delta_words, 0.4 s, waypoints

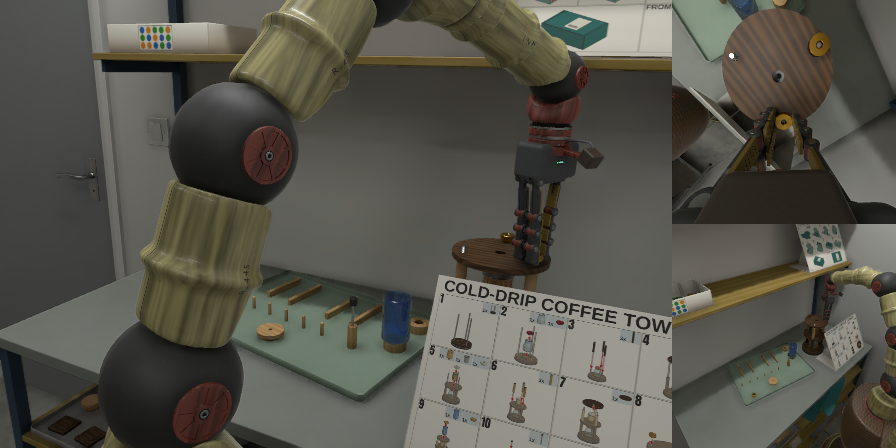R 340 282 842, 1 100 1, 87 -2 49, 26. Base. Camera 1397, 1 28 96, 100 -2 0

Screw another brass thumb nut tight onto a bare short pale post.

R left 1 down 1 near 1 cw 52 tipleft 1 close 10 B500500500
